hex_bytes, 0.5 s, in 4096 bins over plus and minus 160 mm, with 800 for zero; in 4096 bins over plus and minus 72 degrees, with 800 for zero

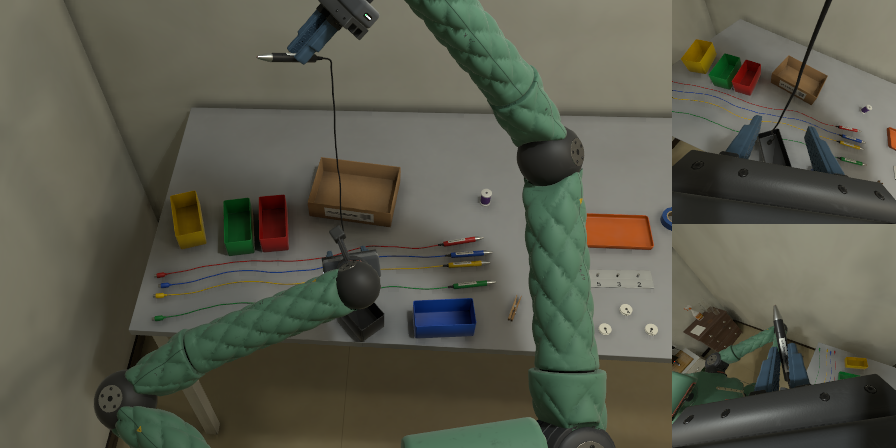R -97 743 871, -71 57 -42, -51 0 86, 13. L -50 1294 868, -11 64 76, 99 0 15, 60. Camera 2349, -5 81 59, 100 6 0

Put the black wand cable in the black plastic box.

8028037FB800800800FEF8747B99A4800800800737
